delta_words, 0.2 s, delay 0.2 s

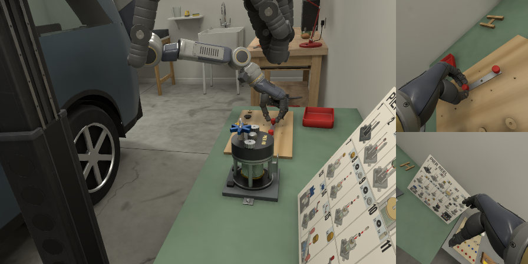R 1 40 258, 0 100 0, 100 0 -8, 96, tips 15 -12 123, 21 106 124, 4 106 125, -13 107 122, -28 104 102. L 231 397 938, 3 100 -1, -96 3 29, 15, tips 14 -29 124, 25 -59 126, 6 -59 125, -10 -43 56, -22 -42 51. Base. Camera 1288, -3 42 91, 100 8 0

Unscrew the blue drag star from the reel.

R right 0 tipaway 0 L left 1 up 17 tipaway 0 open 3t500499500i500497500m500497500r500502505l500502504
